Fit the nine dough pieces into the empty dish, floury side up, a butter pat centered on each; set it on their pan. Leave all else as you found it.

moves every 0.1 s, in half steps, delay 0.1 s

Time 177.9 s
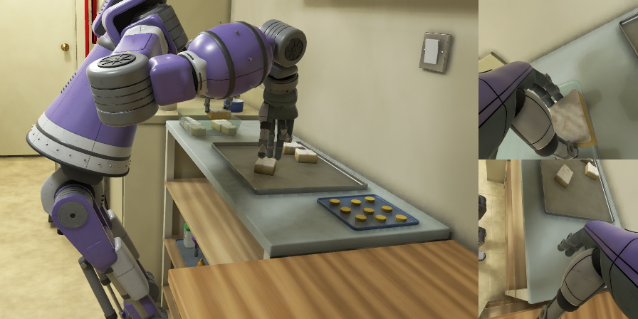C517 R519567484493597475526526593096t515488623i523606624m506606625r490540566e459533436 L482586686500600500421500439061t515495624i524418625m506420625r490457555e393509674

L493500508
hold
hold
L502522504500504500500
L505546508500508500500
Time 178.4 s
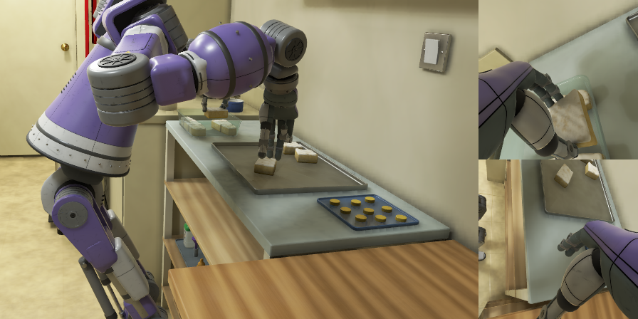C517 R519567484493597475526526593096t515488623i523606624m506606625r490540566e459532436 L482587687500600500420500440061t515495624i524418625m506420625r490457555e393509674

L503552507500508500500
L502548504
L500538500
L500526500
L500514500
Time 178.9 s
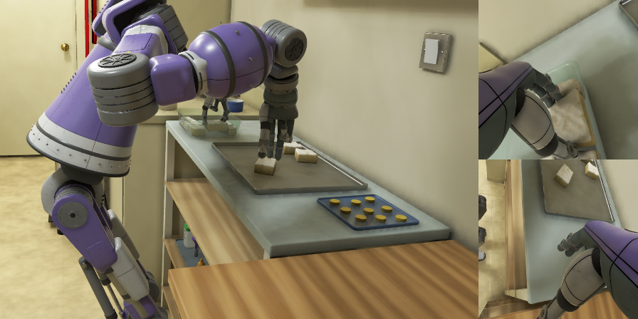C517 R519567484493597475526526593096t515488623i523606624m506606625r490540566e459533436 L482599688500600500418500443061t515495624i524418625m506420625r490457555e397513676

hold
hold
Lt500489500i499505500m500505499
Lt500496500i500502500m500502500
L500502500t500501500i500499500m500499500
Lt500501500
